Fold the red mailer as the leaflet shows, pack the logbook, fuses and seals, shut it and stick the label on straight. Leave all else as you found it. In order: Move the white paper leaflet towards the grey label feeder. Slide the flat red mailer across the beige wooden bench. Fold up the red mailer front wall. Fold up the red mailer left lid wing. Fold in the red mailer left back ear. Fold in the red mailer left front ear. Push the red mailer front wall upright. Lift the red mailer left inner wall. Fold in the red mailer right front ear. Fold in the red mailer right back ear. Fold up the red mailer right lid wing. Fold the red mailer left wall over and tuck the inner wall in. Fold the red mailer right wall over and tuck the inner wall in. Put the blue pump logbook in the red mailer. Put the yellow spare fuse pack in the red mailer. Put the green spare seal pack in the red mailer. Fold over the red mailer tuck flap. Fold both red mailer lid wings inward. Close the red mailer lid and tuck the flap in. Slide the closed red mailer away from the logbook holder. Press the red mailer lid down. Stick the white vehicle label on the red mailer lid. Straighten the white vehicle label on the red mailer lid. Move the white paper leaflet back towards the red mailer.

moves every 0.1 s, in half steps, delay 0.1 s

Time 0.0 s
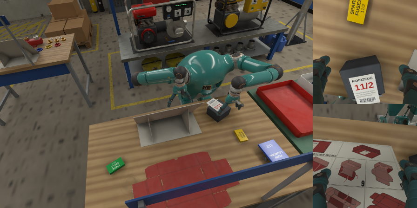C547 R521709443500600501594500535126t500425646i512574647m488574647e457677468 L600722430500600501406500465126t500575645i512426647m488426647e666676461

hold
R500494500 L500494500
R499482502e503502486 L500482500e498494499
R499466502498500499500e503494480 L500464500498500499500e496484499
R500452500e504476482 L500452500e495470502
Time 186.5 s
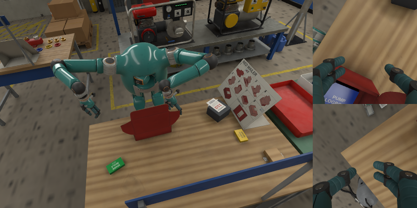C547 R380715430500600501595500470032t500475645i512524647m488524646e329653485 L518725438526597502566484427076t500547645i512454647m488454646e567651465

L599504464491472507500e560508558
L599502464488472508500
L600504465489474507500
L600504465491474507500
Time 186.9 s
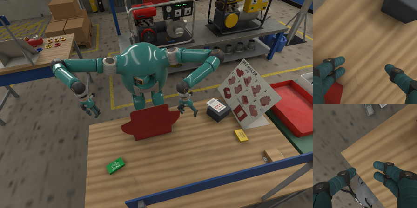C547 R380715430500600501595500470032t500475645i512524647m488524646e329653486 L539725430519598500581484443076t500547645i512454647m488454646e580653478

L599504464490474509500
L597504463488474508500
L599504464489472507500
L598502466489472507500
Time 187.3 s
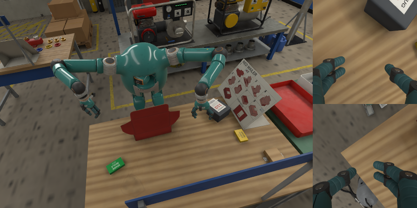C547 R380715430500600501595500470032t500475645i512524647m488524646e329653485 L560726422514599496591486461076t500547645i512454647m488454646e588655488

L599504464489472507500
L599504464488474508500e507504511
L599504464488474508500
L599502464489474507500
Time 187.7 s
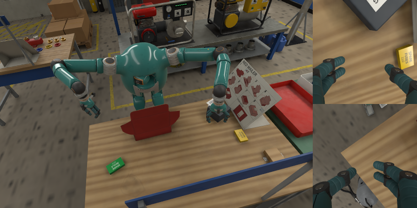C547 R380715430500600500595500470032t500475645i512524647m488524646e329653485 L584727414508599490598490484076t500547645i512454647m488454646e591658493

L600506467491472507500
L599506464488472508500
L596504465488472508500
L593504466489474507500
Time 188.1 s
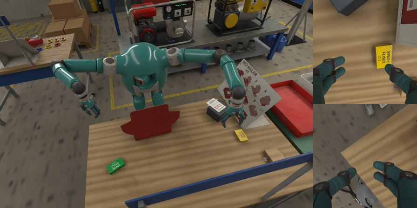C547 R380715430500600501595500470032t500475645i512524647m488524646e329653485 L606728406504599484600496506076t500547645i512454647m488454646e590662489

L591504467492476505500
L561502478494484504500
hold
L504498500
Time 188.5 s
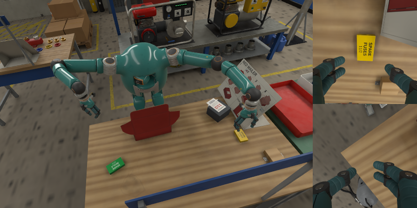C547 R380715430500600501595500470032t500475645i512524647m488524646e329653485 L618729401503598480599501517076t500547645i512454647m488454646e586667481

hold
hold
hold
L499536497t500499500i500501500m500501500
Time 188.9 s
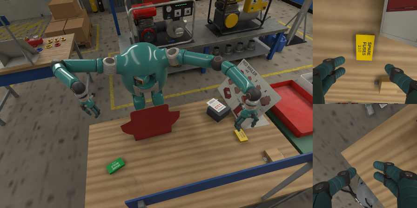C547 R380715430500600501595500470032t500475645i512524647m488524646e329653485 L618729401503598480599500517076t500547645i512454647m488454646e586667481

L500572496t500494500i500505500m500505500
L500586496t500497500i500503500m500503500
L501574498t500493500i500505500m500505500
L500558500t500499500i500501500m500501500
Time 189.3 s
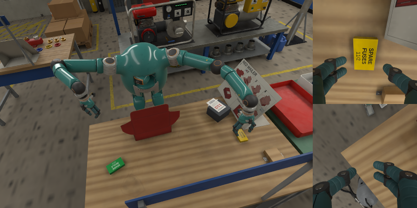C547 R380715430500600501595500470032t500475645i512524647m488524646e329653485 L618743401503598480599500517069t500543645i512457647m488457646e586672480

L500540500t500501500
L500520500i500499500m500499500
hold
hold
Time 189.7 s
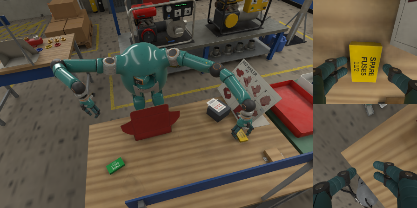C547 R380715430500600501595500470032t500475645i512524647m488524646e329653485 L618750401504598480599500517068t500543645i512458647m488458646e585677479

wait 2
Lt500496500i500504500m500504500
L500500500t500495500i500505500m500505500
Lt500495500i500505500m500505500
Lt500495500i500505500m500505500
Lt500495500i500505500m500505500
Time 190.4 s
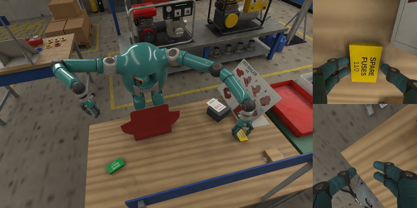C547 R380715430500600501595500470032t500475645i512524647m488524646e329653485 L618750401504598480599500517057t500538645i512463647m488463646e585677479

Lt500495500i500505500m500505500
Lt500495500i500505500m500505500
Lt500495500i500505500m500505500
Lt500498500i500502500m500501500
Lt500493498i500505499m500505499
Lt500487497i500509498m500509498
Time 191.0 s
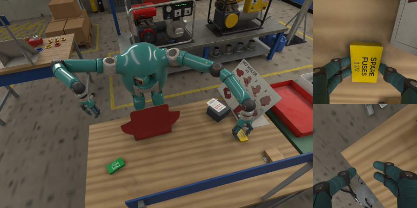C547 R380715430500600501595500470032t500475645i512524647m488524646e329653485 L618750401504598480599500517048t500533645i512468647m488468647e585677479

Lt500486497i500510498m500510498
Lt500486497i500511498m500511498
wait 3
L500472500
L497442501
L487426506500504500500
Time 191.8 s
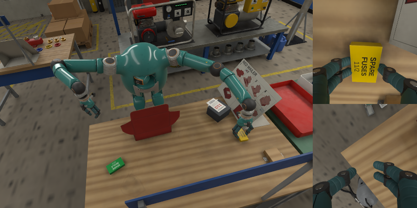C547 R381715430500600501595500470032t500475645i512524647m488524646e329653485 L618746401504598480599500517047t500532645i512468647m488468646e585676479

L470434512500510500500e516448532
L446452525500518500500
L421474535500524500500
L409486539502528501500
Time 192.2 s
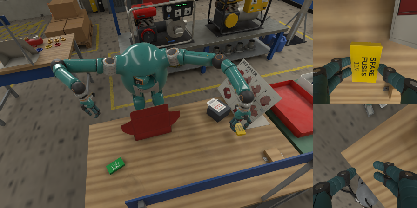C547 R380715430500600501595500470032t500475645i512524647m488524646e329653485 L610734405502598479600500508047t500532645i512468647m488468646e589666486

L404490539502530501500
L404490541502530501500
L404490541502530501500
L406490540502530501500
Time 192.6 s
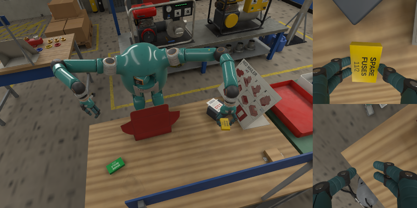C547 R380715430500600501595500470032t500475645i512524647m488524646e329653485 L589732413498598480599499486047t500532645i512468647m488468646e593661497

L406490540502530501500
L406490540502530501500
L404490541502530501500
L404490541502532501500
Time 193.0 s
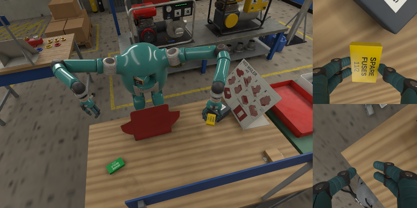C547 R380715430500600501595500470032t500475645i512524647m488524646e329653485 L569730422494598482593499465047t500532645i512468647m488468646e594658502

L406490540502530501500e496486499
L406490540502530501500
L404490539502530501500
L404492541502530501500
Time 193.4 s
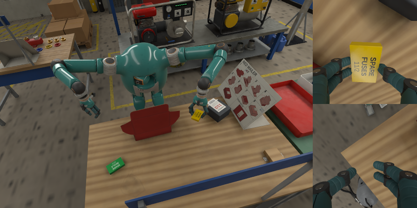C547 R380715430500600501595500470032t500475645i512524647m488524646e329653485 L548727431491598484583499444047t500532645i512468647m488468646e594656502

L406490540502530501500
L406490540502530501500
L404490539502530501500
L403490537502530501500e473492447
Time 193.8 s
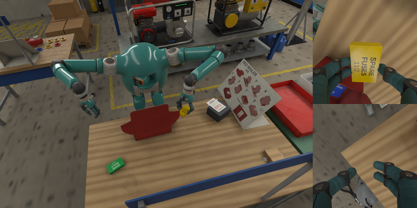C547 R380715430500600501595500470032t500475645i512524647m488524646e329653485 L528725440488598488569500427047t500532645i512468647m488468646e591656496

L403490530501532503500e463490439
L402492511501532503500e452492427
L400496489501532503500
L404498465499532502500
